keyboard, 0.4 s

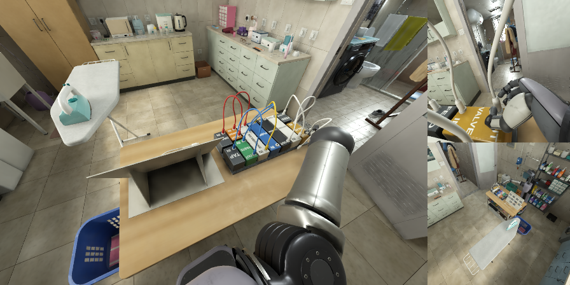R 517 528 566, -22 44 87, 96 -3 26, 14, tips 14 21 91, 14 58 92, 6 37 62, -8 34 55. Base. Head -28 48. Camera 1384, 0 74 67, 100 0 0

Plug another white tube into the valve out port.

> f1 x7 thumb 0 5 0 index 1 -5 -1
